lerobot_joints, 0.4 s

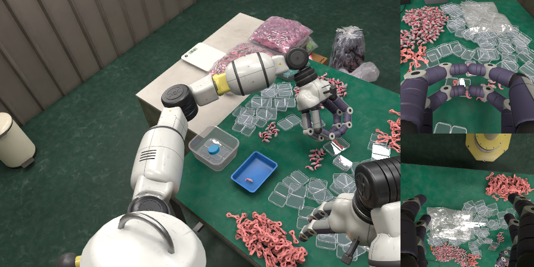R joints 105 -6 -65 79 99 -115 -44, 549 158 279, 0 0 -100, -70 72 0, 202, tips 29 -117 235, 29 116 235, -29 116 235, -29 -116 235. L joints 69 76 -57 80 -54 80 -151, 734 641 96, 29 -68 -67, -90 -44 6, 0, tips 29 13 210, 29 -11 211, -29 -15 211, -29 15 211. Torso joints 413. Camera 245 -128 1197, -1 64 -77, 98 -15 -14
{"right_j1.pos": 104.7, "right_j2.pos": -6.4, "right_j3.pos": -65.1, "right_j4.pos": 78.6, "right_j5.pos": 99.2, "right_j6.pos": -115.2, "right_j7.pos": -44.2, "right_grip.pos": 100, "right_thumb_x.pos": 29.5, "right_thumb_y.pos": -116.7, "right_thumb_z.pos": 234.6, "right_index_x.pos": 29.5, "right_index_y.pos": 116.4, "right_index_z.pos": 234.7, "right_middle_x.pos": -29.5, "right_middle_y.pos": 116.5, "right_middle_z.pos": 234.7, "right_ring_x.pos": -29.5, "right_ring_y.pos": -116.5, "right_ring_z.pos": 234.7, "left_j1.pos": 69.3, "left_j2.pos": 76.5, "left_j3.pos": -57.0, "left_j4.pos": 79.9, "left_j5.pos": -53.9, "left_j6.pos": 79.6, "left_j7.pos": -151.2, "left_grip.pos": 0, "left_thumb_x.pos": 29.5, "left_thumb_y.pos": 12.5, "left_thumb_z.pos": 210.4, "left_index_x.pos": 29.5, "left_index_y.pos": -11.0, "left_index_z.pos": 210.5, "left_middle_x.pos": -29.5, "left_middle_y.pos": -15.3, "left_middle_z.pos": 211.1, "left_ring_x.pos": -29.5, "left_ring_y.pos": 15.5, "left_ring_z.pos": 211.2, "t1.pos": 413.0}

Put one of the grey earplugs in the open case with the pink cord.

{"right_j1.pos": 104.6, "right_j2.pos": -6.4, "right_j3.pos": -65.1, "right_j4.pos": 78.6, "right_j5.pos": 99.3, "right_j6.pos": -115.1, "right_j7.pos": -44.2, "right_grip.pos": 100, "right_thumb_x.pos": 29.5, "right_thumb_y.pos": -116.6, "right_thumb_z.pos": 234.7, "right_index_x.pos": 29.5, "right_index_y.pos": 116.3, "right_index_z.pos": 234.7, "right_middle_x.pos": -29.5, "right_middle_y.pos": 116.3, "right_middle_z.pos": 234.7, "right_ring_x.pos": -29.5, "right_ring_y.pos": -116.3, "right_ring_z.pos": 234.7, "left_j1.pos": 70.8, "left_j2.pos": 67.4, "left_j3.pos": -56.7, "left_j4.pos": 66.3, "left_j5.pos": -57.0, "left_j6.pos": 85.3, "left_j7.pos": -158.3, "left_grip.pos": 0, "left_thumb_x.pos": 29.5, "left_thumb_y.pos": 12.5, "left_thumb_z.pos": 209.9, "left_index_x.pos": 29.5, "left_index_y.pos": -10.8, "left_index_z.pos": 209.8, "left_middle_x.pos": -29.5, "left_middle_y.pos": -14.1, "left_middle_z.pos": 209.7, "left_ring_x.pos": -29.5, "left_ring_y.pos": 14.2, "left_ring_z.pos": 209.7, "t1.pos": 413.2}
